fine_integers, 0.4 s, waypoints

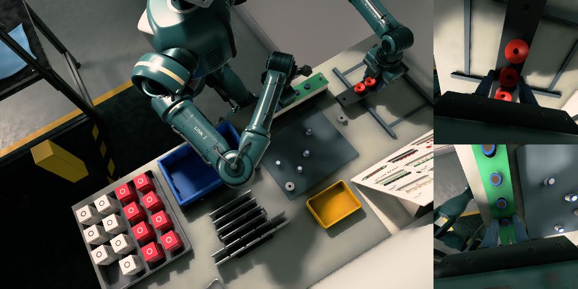R 326 -57 92, -1 0 -100, 84 -55 -1, 29. L 582 149 53, 0 0 -100, 82 -57 0, 48. Base. Camera 479 -546 1028, -26 28 -92, 89 43 -13
32624,-5658,9206,-27556,-14953,135,2918,58236,14934,5268,-27805,-14549,-37,4778,0,0,0

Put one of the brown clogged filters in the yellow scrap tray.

32624,-5648,9268,-27547,-15010,87,0,58278,14981,5315,-27839,-14596,-85,3780,-22,-1,-2
